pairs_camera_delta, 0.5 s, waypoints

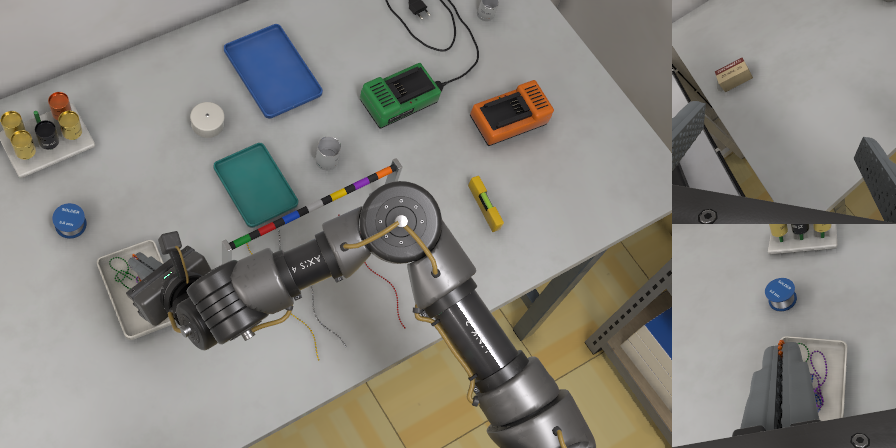R -288 58 1432, -61 -29 74, 72 -59 36, 2. L -548 452 1178, -11 -55 83, 83 41 38, 110. Camera 1511, 10 -43 -90

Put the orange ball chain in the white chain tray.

R: position x=-23 y=+25 z=+70 rotation rx=-2.7 ry=+2.3 rz=-1.3 grip=-2 | L: position x=+0 y=+0 z=+0
